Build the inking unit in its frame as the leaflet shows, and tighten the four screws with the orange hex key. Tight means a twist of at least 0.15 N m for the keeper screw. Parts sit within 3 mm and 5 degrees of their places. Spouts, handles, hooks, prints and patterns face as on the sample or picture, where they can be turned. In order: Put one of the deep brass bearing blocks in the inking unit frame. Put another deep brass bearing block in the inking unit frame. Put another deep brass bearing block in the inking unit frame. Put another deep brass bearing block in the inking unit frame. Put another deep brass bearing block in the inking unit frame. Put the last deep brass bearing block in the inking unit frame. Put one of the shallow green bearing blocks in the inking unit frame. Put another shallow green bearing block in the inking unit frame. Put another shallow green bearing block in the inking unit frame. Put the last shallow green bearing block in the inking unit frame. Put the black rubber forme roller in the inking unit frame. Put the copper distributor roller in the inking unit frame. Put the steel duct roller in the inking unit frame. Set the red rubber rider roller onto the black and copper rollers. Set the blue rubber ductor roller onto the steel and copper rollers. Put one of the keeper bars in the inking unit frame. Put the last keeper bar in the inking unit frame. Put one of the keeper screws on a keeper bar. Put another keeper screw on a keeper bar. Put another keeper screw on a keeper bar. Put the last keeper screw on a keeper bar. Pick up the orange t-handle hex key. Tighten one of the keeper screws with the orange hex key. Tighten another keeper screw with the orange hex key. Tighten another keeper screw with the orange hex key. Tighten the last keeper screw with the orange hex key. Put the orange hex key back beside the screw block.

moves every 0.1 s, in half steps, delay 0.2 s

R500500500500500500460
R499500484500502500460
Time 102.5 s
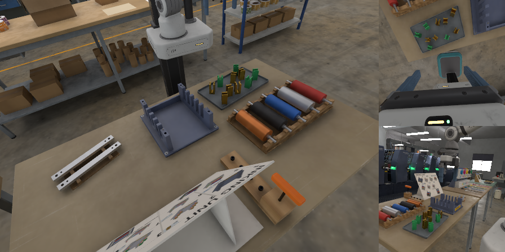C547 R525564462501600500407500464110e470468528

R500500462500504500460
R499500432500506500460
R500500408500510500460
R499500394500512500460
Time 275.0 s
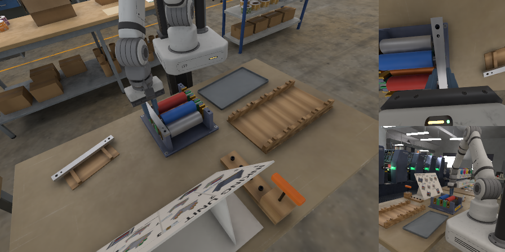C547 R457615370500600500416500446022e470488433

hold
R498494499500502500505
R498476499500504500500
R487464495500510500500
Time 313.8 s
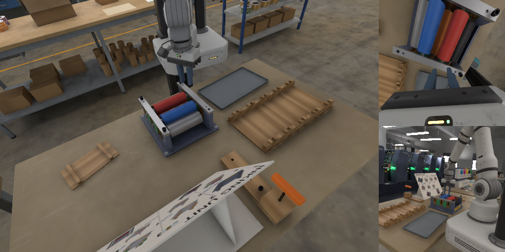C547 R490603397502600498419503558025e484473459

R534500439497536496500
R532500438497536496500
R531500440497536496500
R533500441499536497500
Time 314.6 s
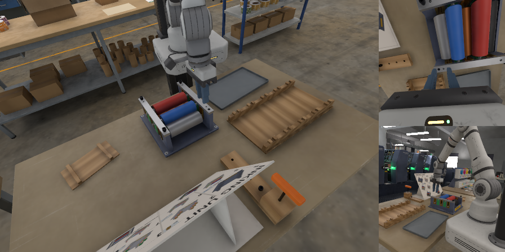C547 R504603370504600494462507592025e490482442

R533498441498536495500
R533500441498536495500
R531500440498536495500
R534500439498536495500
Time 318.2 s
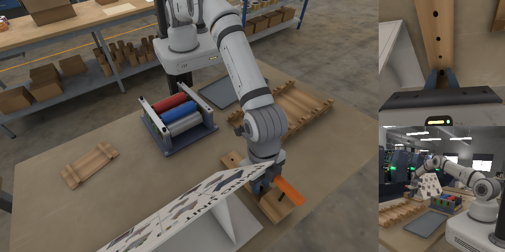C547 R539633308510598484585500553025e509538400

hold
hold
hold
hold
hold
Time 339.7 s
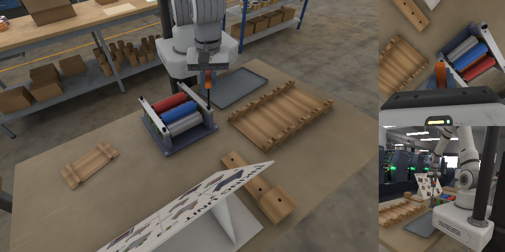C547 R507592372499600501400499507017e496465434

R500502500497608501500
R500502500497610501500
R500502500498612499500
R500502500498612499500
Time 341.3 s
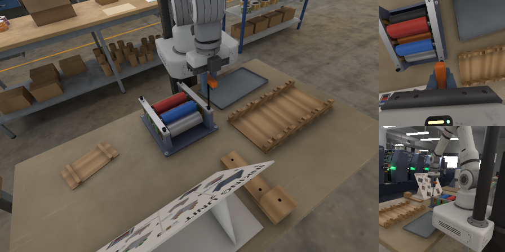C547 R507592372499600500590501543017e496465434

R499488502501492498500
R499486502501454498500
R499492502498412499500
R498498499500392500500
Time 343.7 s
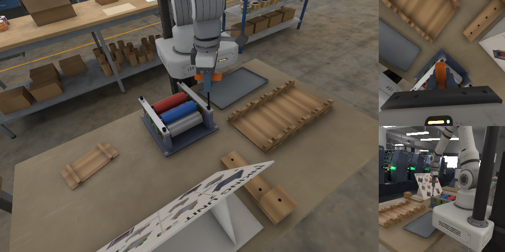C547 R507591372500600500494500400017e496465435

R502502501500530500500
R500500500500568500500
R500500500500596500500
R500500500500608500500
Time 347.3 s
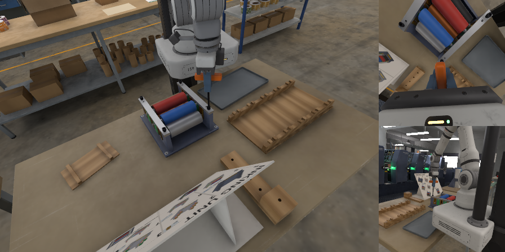C547 R507591372500600500495500600017e496465436

R500498500501390498500
R500500500500390500500
R500500500500390500500
R500500500500390500500
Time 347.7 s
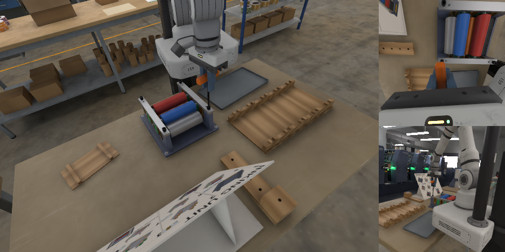C547 R507591372500600500423500563017e496465436

R500500500500390500500
R500500500500388500500
R502498501500388500500
R502498501500390500500
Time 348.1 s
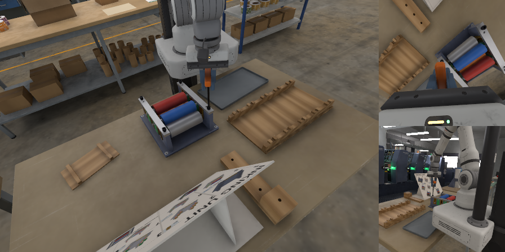C547 R507591372500600500401500485017e496465436

R500500500500390500500
R500500500501390498500
R500500500503390499500
R500500500500394500500
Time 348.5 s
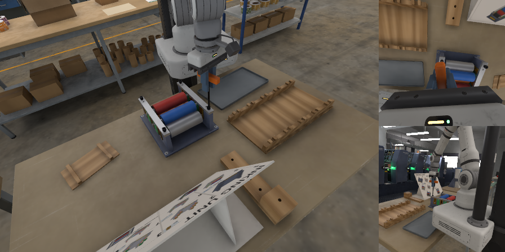C547 R507591372500600500445500417017e496465436

R500504500500420500500
R499508502500454500500
R500508500500492500500
R502502501500528500500
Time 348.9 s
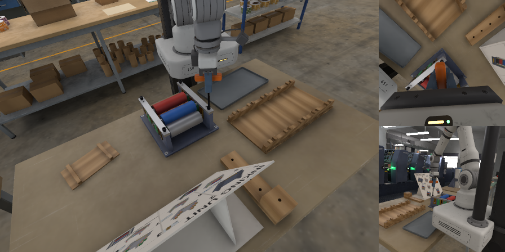C547 R507592372500600500501500400017e496465435

R500500500500568500500
R500498500498598499500
R500498500498608499500
R501500498500610500500
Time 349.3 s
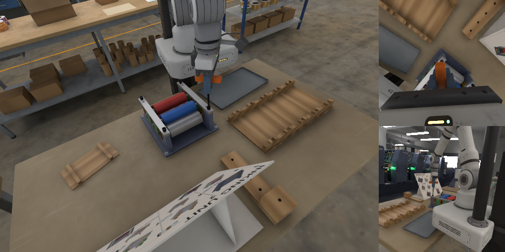C547 R507592372500600500457500410017e496465434

R501500498500610500500
R500500500500610500500
R500500500498612499500
R500500500498612499500
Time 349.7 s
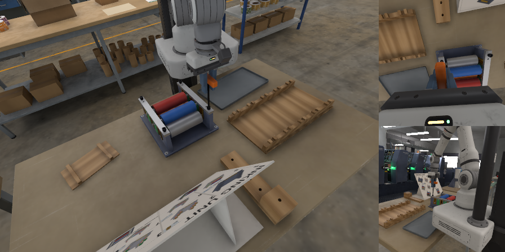C547 R507592372500600501404500471017e496465434

R500500500500610500500
R501500498500610500500
R500500500499610502500
R500498500499610502500
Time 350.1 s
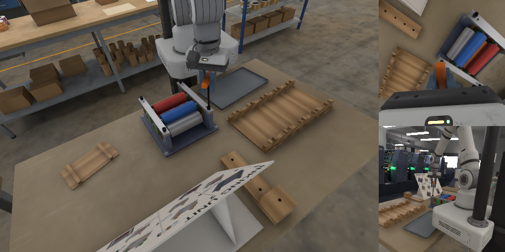C547 R507592372500600501414500552017e496465434

R500498500498612499500
R500498500498612499500
R500500500499610502500
R500500500499610502500
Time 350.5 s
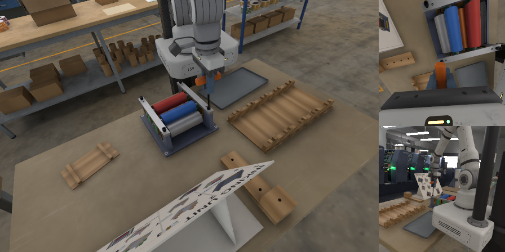C547 R507592372500600500481500598017e496465434

R500500500500610500500
R500500500500610500500
R500500500499608502500
R502500501499598502500
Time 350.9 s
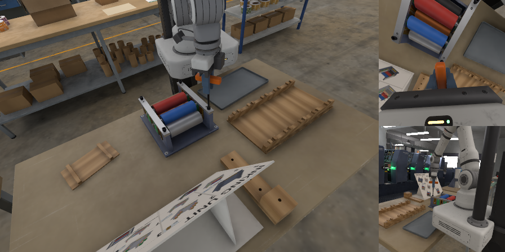C547 R507592372500600501560499580017e496465434

R500498500498562499500
hold
R500498500500504500500
hold
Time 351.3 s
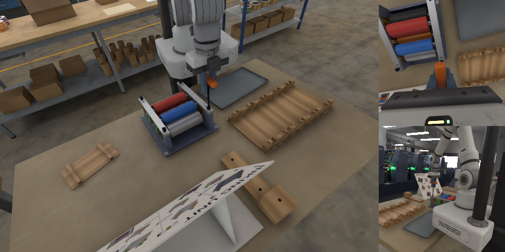C547 R507592372500600500590500544017e496465435

hold
R500494500
R500488500500492500500
R500492500500454500500
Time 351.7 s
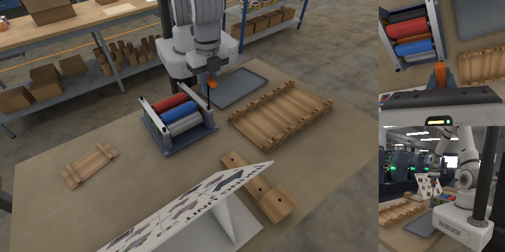C547 R507592372500600500590500544017e496465435

R500498500500412500500
R500500500500394500500
R500500500501390498500
R500498500501390498500
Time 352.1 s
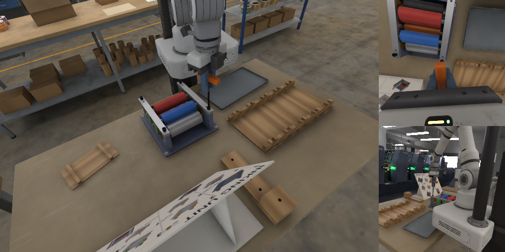C547 R507591372500600500554500584017e496465435

R500498500501390498500
R500500500500390500500
R500500500500390500500
R500500500501390498500
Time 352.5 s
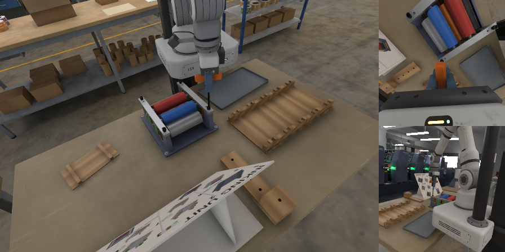C547 R507591372500600500474500597017e496465435

R500500500501390498500
R500500500500390500500
R500498500500390500500
R500498500500388500500
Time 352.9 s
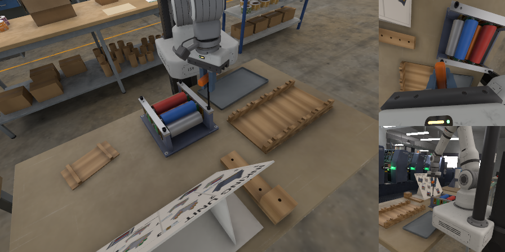C547 R507591372500600500411500546017e496465435

R500500500501388498500
R500500500501390498500
R500500500500390500500
R500498500500390500500
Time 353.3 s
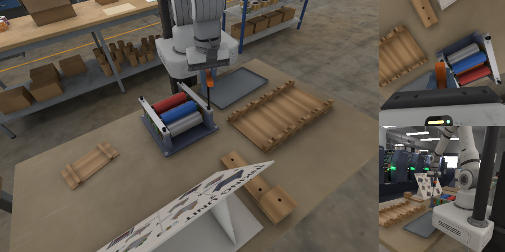C547 R507591372500600500406500465017e496465435

R502498501500390500500
R502500501500390500500
R499500502501394498500
R499504502501420498500
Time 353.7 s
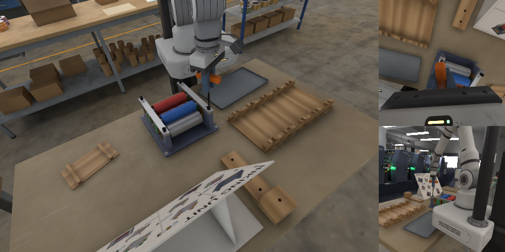C547 R507591372500600500463500407017e496465435

R500510500500452500500
R500508500500492500500
R502502501500530500500
R500500500500570500500
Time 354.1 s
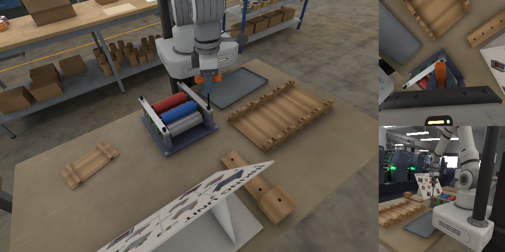C547 R507592372500600500500500400017e496465434

R500500500498596499500
R500500500500608500500
R501500498500610500500
R501500498500610500500
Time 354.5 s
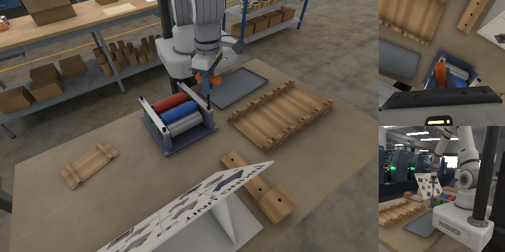C547 R507592372500600500439500420017e496465434

R500500500500610500500
R500500500498610499500
R500500500497612501500
R500500500499612502500
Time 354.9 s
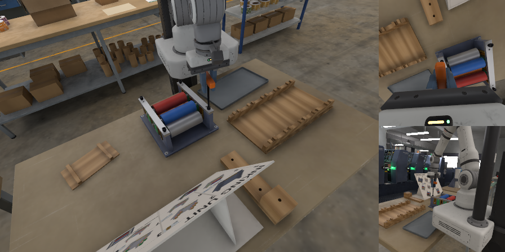C547 R507592372500600500400500491017e496465434

R500500500500610500500
R500500500500610500500
R500500500498610499500
R500500500500610500500
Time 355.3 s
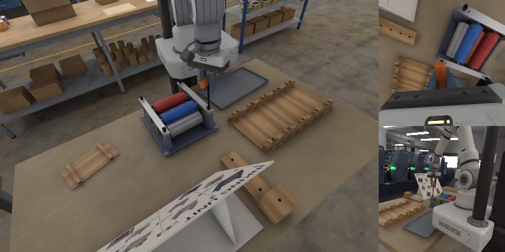C547 R507593372500600500427500568017e496465434

R500500500500610500500
R500500500500610500500
R500500500499612502500
R500500500499612502500
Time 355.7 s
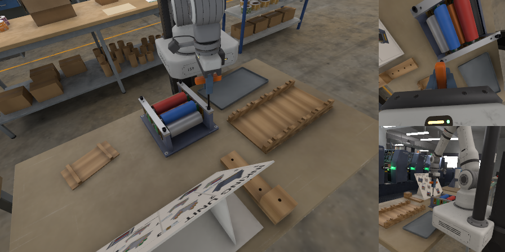C547 R507593372500600500501500600017e496465434

R500500500499610502500
R499500502498608499500
R499500502497598501500
R502500501499560502500
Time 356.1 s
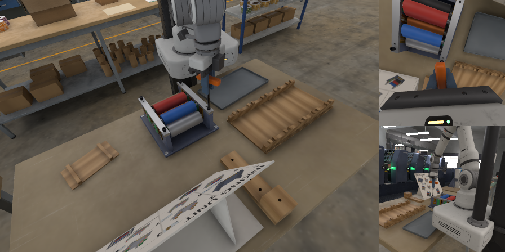C547 R507593372500600500575500567017e496465434

R500500500502522501500
hold
hold
R500494500
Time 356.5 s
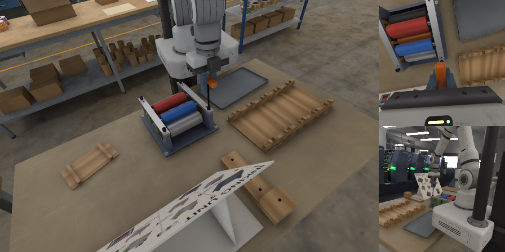C547 R507593372500600500590500544017e496465434

R500488500500492500500
R500490500500454500500
R500496500500414500500
R500500500500394500500
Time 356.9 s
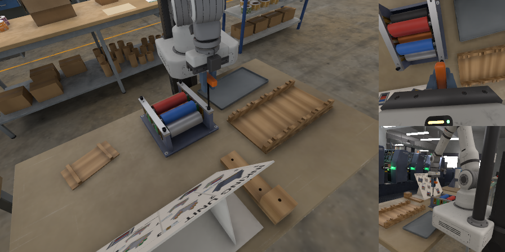C547 R507591372500600500582500557017e496465435

R500500500501390498500
R500500500501390498500
R500500500501390498500
R500500500500390500500
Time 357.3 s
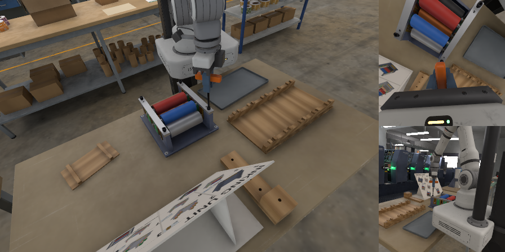C547 R507591372500600500516500599017e496465435

R500498500500390500500
R500498500501390498500
R501500498501390498500
R500500500500390500500
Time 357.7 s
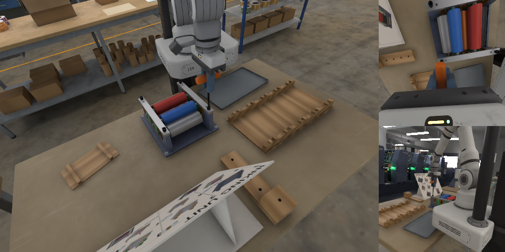C547 R507591372500600500437500578017e496465435

R500500500500388500500
R500500500500388500500
R500500500501390498500
R500498500501390498500
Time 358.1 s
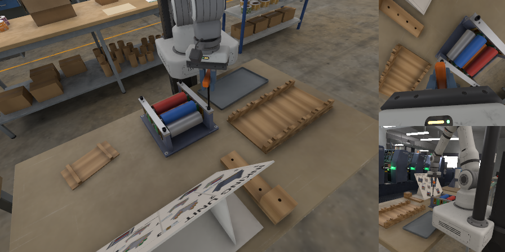C547 R507591372500600500400500506017e496465435

R500498500500390500500
R500500500500390500500
R502500501500390500500
R502500501500390500500
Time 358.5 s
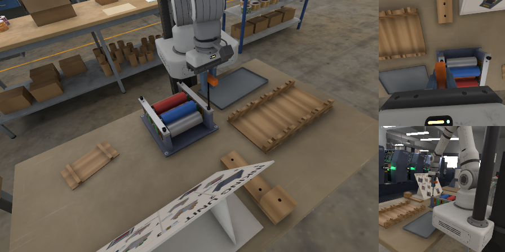C547 R507591372500600500429500430017e496465435

R499500502500394500500
R499504502501420498500
R500508500501452498500
R500508500500492500500
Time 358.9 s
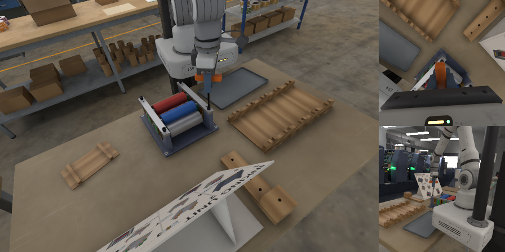C547 R507592372500600500494500400017e496465435

R500502500500530500500
R500500500500568500500
R500500500500596500500
R500500500500608500500
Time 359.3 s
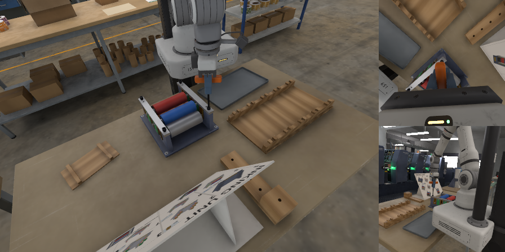C547 R507593372500600500476500403017e496465434

R500500500500610500500
R500500500499610502500
R500500500500610500500
R500500500500610500500
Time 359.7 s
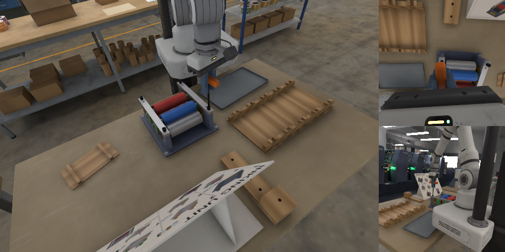C547 R507593372500600500413500451017e496465434

R500500500500612500500
R500500500500612500500
R500500500500610500500
R500500500500610500500
